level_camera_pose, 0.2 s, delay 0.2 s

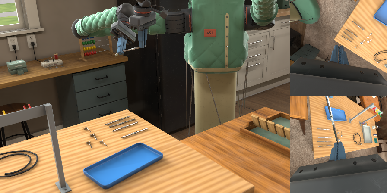R -122 305 1349, -13 66 -74, -60 -64 -48, 2. L -27 264 1269, -8 98 18, -60 10 -79, 5. Camera 1402, -2 36 93, 100 6 0
R469576587487566426440436452002 L493566567492598518440510421005

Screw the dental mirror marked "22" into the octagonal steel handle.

R469576587511584447434466433000 L494566568478598500435486426000
